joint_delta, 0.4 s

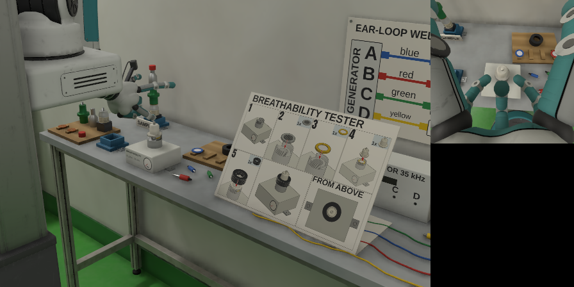R joints -43 51 138 -146 61 -30, 460 211 175, 80 9 -59, -41 -64 -65, 98, tips 0 -119 127, 110 -36 130, 18 25 146, 12 -18 94, -29 -10 147. Torso joints 871. Camera -411 -922 624, 67 65 -36, 70 -72 0

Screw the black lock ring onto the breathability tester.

R524465490554433458496t500541520i463512516m507510500r463552553l488497500
